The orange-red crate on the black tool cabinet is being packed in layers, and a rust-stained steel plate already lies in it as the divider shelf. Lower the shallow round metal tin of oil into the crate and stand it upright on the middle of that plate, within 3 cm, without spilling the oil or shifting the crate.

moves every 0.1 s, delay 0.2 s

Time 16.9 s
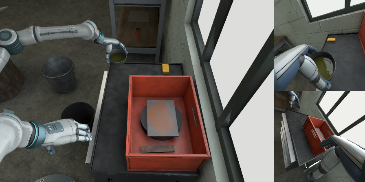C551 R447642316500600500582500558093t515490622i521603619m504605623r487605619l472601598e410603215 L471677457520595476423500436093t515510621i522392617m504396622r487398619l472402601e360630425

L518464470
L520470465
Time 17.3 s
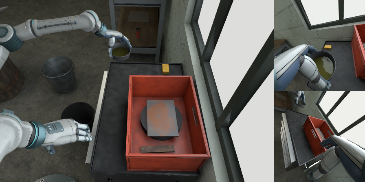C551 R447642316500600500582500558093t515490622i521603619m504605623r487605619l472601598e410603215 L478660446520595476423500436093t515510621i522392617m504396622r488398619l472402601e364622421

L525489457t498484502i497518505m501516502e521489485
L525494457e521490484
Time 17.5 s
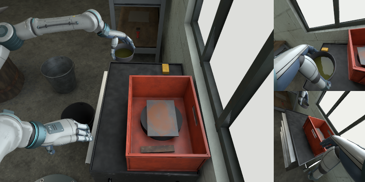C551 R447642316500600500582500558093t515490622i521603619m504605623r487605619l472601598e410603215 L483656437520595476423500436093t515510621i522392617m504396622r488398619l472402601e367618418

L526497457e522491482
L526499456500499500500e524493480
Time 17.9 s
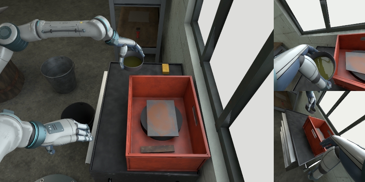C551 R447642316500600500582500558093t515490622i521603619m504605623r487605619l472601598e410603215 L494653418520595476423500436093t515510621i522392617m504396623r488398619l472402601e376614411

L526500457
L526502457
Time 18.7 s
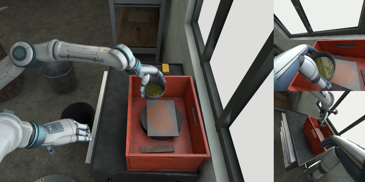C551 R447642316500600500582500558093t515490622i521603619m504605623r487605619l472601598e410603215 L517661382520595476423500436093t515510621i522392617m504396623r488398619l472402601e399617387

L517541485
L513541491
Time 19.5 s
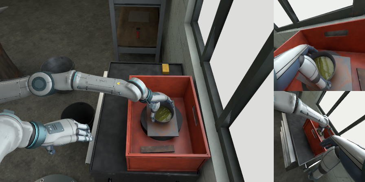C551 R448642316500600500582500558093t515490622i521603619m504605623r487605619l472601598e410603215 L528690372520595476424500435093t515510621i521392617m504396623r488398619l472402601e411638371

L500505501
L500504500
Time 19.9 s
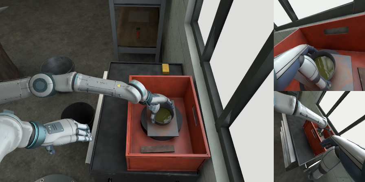C551 R447642316500600500582500558093t515490622i521603619m504605623r487605619l472601598e410603215 L528693373521595476424500435093t515510621i521392617m504396623r487398619l472402601e411639371

hold
Lt496485501i497518504m502517501r502504501
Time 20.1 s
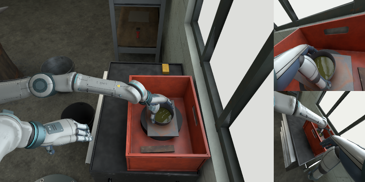C551 R447642316500600500582500558093t515490622i521603619m504605623r487605619l472601598e410603215 L528693373521595476424501435093t516510621i521392617m504396623r487398619l472402601e411640372

hold
L501500500500500500500
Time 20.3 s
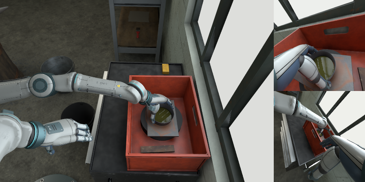C551 R447642316500600500582500558093t515490622i521603619m504605623r487605619l472601598e410603215 L528693373521595476424501435093t516510621i521392617m504396623r487398619l472402601e411640372

hold
L500500500
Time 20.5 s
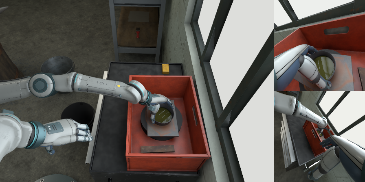C551 R447642316500600500582500558093t515490622i521603619m504605623r487605619l472601598e410603215 L528693373521595476424501435093t515510621i521393617m504396623r487399619l472402601e411640372

hold
L500500500500500500500
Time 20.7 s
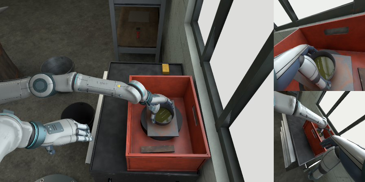C551 R447642316500600500582500558093t515490622i521603619m504605623r487605619l472601598e410603215 L528693373521595476424501435093t515510621i521393617m504396623r487398619l472402601e411640372

hold
hold
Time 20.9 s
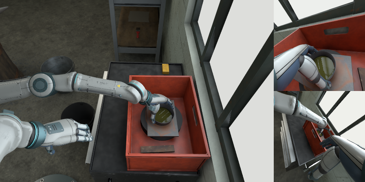C551 R447642316500600500582500558093t515490622i521603619m504605623r487605619l472601598e410603215 L528693373521595476424501435093t516510621i521393617m504396623r487398619l472402601e411639372

hold
Lt498487501i498515504m502514502
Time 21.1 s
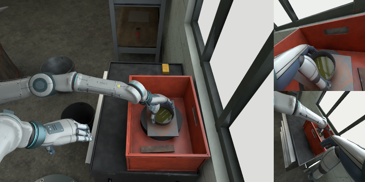C551 R447642316500600500582500558093t515490622i521603619m504605623r487605619l472601598e410603215 L528693373521595476424501435093t516510621i521393617m504396623r487398619l472402601e411639372

Lt498495501i499506502m501506501r501501500
Lt500501500i500499500m500499500r500499500
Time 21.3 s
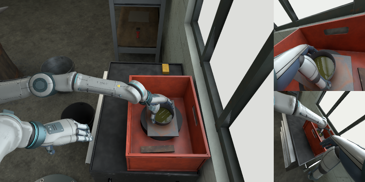C551 R447642316500600500582500558093t515490622i521603619m504605623r487605619l472601598e410603215 L528693373521595476424501435093t516510621i521393617m504396623r487398619l472402601e411639372

Lt499503498i500497498m500498499r500498500l500498499
Lt499504497i499496497m500496498r500495500l500496498
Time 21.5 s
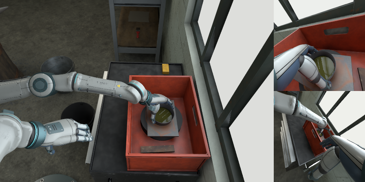C551 R447642316500600500582500558093t515490622i521603619m504605623r487605619l472601598e410603215 L528693373521595476424501435093t516511621i522392616m504395623r487398619l472402601e411639372

Lt500511495i499485488m500483489r500480488l500484488
Lt501518489m500481486r501477486l498481485
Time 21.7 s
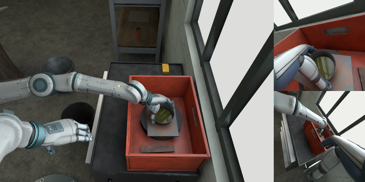C551 R447642316500600500582500558093t515490622i521603619m504605623r487605619l472601598e410603215 L528693373521595476424501435093t516513620i522390615m504393622r487396619l472401600e411639372

Lt499513492i500492494m500486490r501485489
Lt499508494i500499499m500495496r500494495
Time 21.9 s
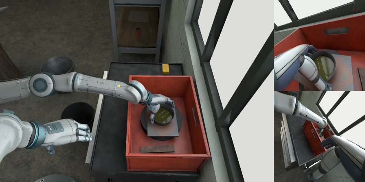C551 R447642316500600500582500558093t515490622i521603619m504605623r487605619l472601598e410603215 L528693373521595476424501435093t516519618i521381609m504384617r487385614l472392594e411639372

Lr500500499l500498497
Ll500499499
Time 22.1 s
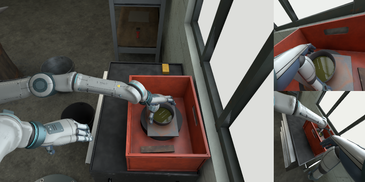C551 R447642316500600500582500558093t515490622i521603619m504605623r487605619l472601598e410603215 L528693373521595476424501435093t512521616i521376605m504375609r488375607l470383586e411639372

Lt505502497m500501500
Lt502500498
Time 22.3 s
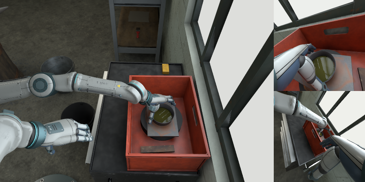C551 R447642316500600500582500558093t515490622i521603619m504605623r487605619l472601598e410603215 L528693373521595476424501435093t512528612i521377606m504375609r488375606l470382584e411639372

hold
hold
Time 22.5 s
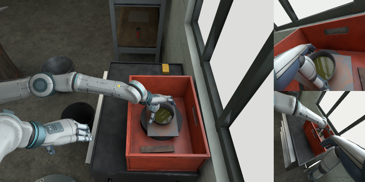C551 R447642316500600500582500558093t515490622i521603619m504605623r487605619l472601598e410603215 L528693373521595476424501435093t515529610i521377606m504375610r488375606l470382584e411639372

hold
hold
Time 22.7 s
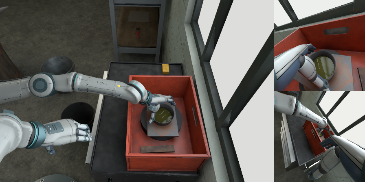C551 R447642316500600500582500558093t515490622i521603619m504605623r487605619l472601598e410603215 L528693373521595476424501435093t515529610i521377606m504376610r488375606l470382584e411639372

hold
Lt500501499
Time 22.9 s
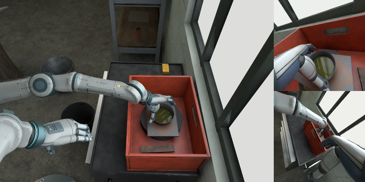C551 R447642316500600500582500558093t515490622i521603619m504605623r487605619l472601598e410603215 L528693373521595476424501435093t515529610i521377606m504376610r488375606l470382584e411639372

L500496500500500501500
L499490500
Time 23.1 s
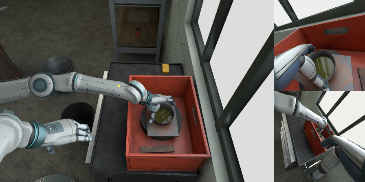C551 R447642316500600500582500558093t515490622i521603619m504605623r487605619l472601598e410603215 L528693373521595476424501435093t515529610i521377606m504376610r488375606l470382584e411639372

L497478499
L496464499
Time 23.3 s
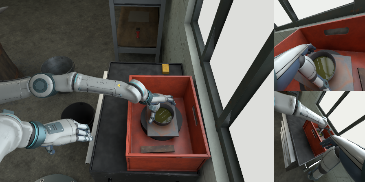C551 R447642316500600500582500558093t515490622i521603619m504605623r487605619l472601598e410603215 L528692373520595476424500435093t514529610i521377606m504376610r488375606l470382584e411640371

L495454499
L494449499t501500500
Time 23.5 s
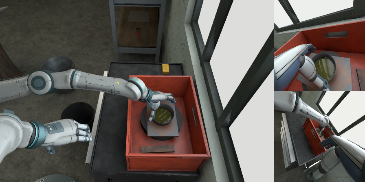C551 R448642316500600500582500558093t515490622i521603619m504605623r487605619l472601598e410603215 L527686373521595476424500435093t514529610i521377606m504376610r488375606l470382584e411637372

L488451499
L480455498
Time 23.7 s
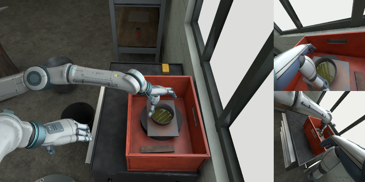C551 R447642316500600500582500558093t515490622i521603619m504605623r487605619l472601598e410603215 L526675373521595476424501435093t514529610i521377606m504376610r488375606l470382584e410631372

L468462498e472456526
L458471497e464456531
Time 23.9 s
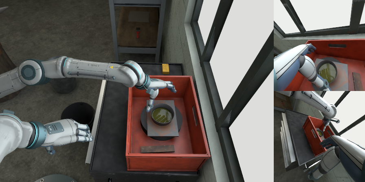C551 R448642316500600500582500558093t515490622i521603619m504605623r487605619l472601598e410603215 L523665372521595476424501435093t515529610i521377606m504376609r488375606l470382584e408625374

L453482496e460460528
L452490495e460466523
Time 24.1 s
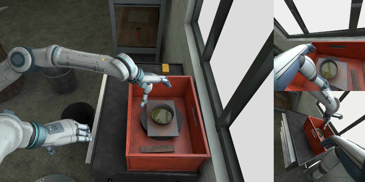C551 R448642316500600500582500558093t515490622i521603619m504605623r487605619l472601598e410604215 L516657372521595477424501435093t515529610i521377606m504376609r488375606l470382584e401615379

L461496496e469478516
L474498498e480488510
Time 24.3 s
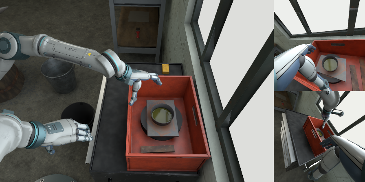C551 R447642316500600500582500558093t515490622i521603619m504605623r487605619l472601598e410603215 L505654371521595476424501435093t515529610i521377606m504376609r488375606l470382584e392606386

L487500499e491495505
Le498499501
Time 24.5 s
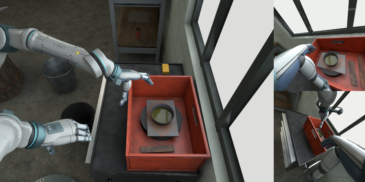C551 R447642316500600500582500558093t515490622i521603619m504605623r487605619l472601598e410603215 L497652370521595476424501435093t515529610i521377606m504376609r488375606l470382584e385600389

hold
hold
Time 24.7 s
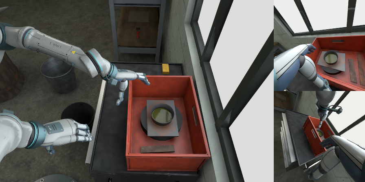C551 R447642316500600500582500558093t515490622i521603619m504605623r487605619l472601598e410604215 L495652370521595476424501435093t515529610i521377606m504376609r488375606l470382584e382599391

hold
hold
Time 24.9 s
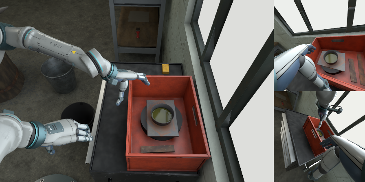C551 R447642316500600500582500558093t515490622i521603619m504605623r487605619l472601598e410604215 L495652370521595476424500435093t515529610i521377606m504376609r488375606l470382584e382599391

hold
hold
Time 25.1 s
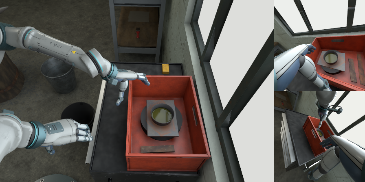C551 R447642316500600500582500558093t515490622i521603619m504605623r487605619l472601598e410604215 L495652370520595476424500435093t515529610i521377606m504376609r488375606l470382584e382599391

hold
hold
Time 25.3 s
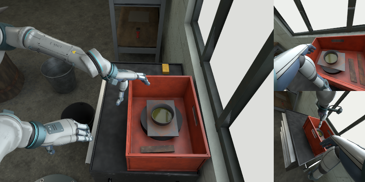C551 R447642316500600500582500558093t515490622i521603619m504605623r487605619l472601598e410604215 L495652370520595476424500435093t515529610i521377606m504376609r488375606l470382584e382599391

hold
hold
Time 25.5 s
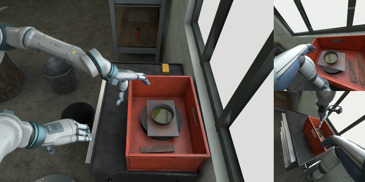C551 R447642316500600500582500558093t515490622i521603619m504605623r487605619l472601598e410604215 L495652370520595476424500435093t515529610i521377606m504376609r488375606l470382584e382599391

hold
hold
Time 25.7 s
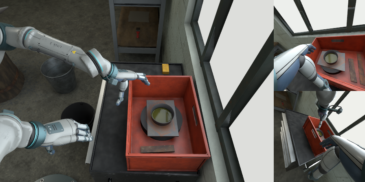C551 R447642316500600500582500558093t515490622i521603619m504605623r487605619l472601598e410604215 L495652370520595476424500435093t515529610i521377606m504376609r488375606l470382584e382599391

hold
hold
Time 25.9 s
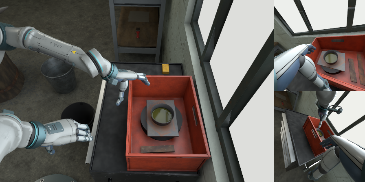C551 R447642316500600500582500558093t515490622i521603619m504605623r487605619l472601598e410604215 L495652370520595476424500435093t515529610i521377606m504376609r488375606l470382584e382599391

hold
hold
